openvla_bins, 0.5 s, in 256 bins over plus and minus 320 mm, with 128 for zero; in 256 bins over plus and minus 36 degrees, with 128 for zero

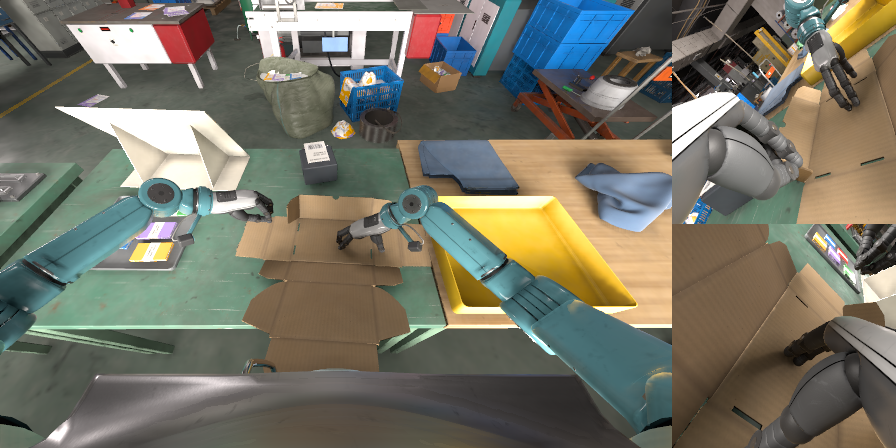R 72 66 644, 0 58 82, -99 -9 6, 96, tips 15 -12 123, 21 106 124, 4 106 125. L -187 -14 594, 35 41 84, -85 52 10, 0, tips 14 -46 121, 22 -53 125, 4 -54 124. Base. Head 0 54. Camera 1378, 0 -58 -81

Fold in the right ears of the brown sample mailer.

128 128 128 128 128 128 255 128 128 128 128 128 128 128 128 128 125 158 110 130 145 139 139 128 135 128 128 122 128 128 125 127 128 128 128 128 128
